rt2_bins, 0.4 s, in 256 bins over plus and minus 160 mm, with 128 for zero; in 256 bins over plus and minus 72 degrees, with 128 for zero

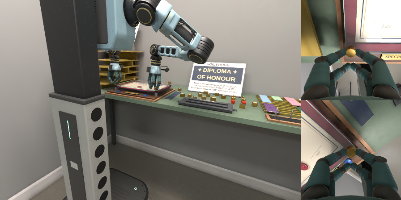R 338 -130 872, -6 6 -100, -69 -72 0, 17, tips 19 -16 131, 19 17 131, -19 6 128, -19 -7 128. L 332 179 872, -9 0 -100, 0 -100 0, 17, tips 18 16 131, 19 -17 131, -19 -6 127, -19 6 127. Base. Camera -515 -559 1074, 85 45 -29, 47 -88 2

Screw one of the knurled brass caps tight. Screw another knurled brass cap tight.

0 140 129 128 128 127 40 251 128 127 129 128 130 129 128 129 129 128 127 129 135 137 128 128 128 42 251 128 129 128 128 126 129 128 127 128 128 129 128 128 128 128
